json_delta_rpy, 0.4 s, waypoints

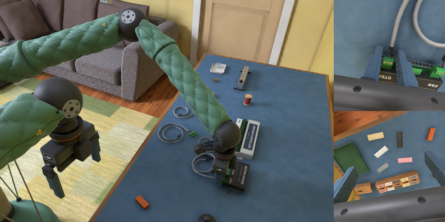R 688 42 303, 0 0 -100, 0 100 0, 110. L 934 416 29, 3 1 -100, -12 99 0, 23. Camera 1065 -226 809, -38 70 -61, 87 48 1

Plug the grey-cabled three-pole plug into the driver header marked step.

{"right": {"position": {"x": -0.2, "y": 0.1, "z": 0.1}}, "left": {"position": {"x": -10.8, "y": -1.5, "z": 36.3}, "grip": 0.33}}
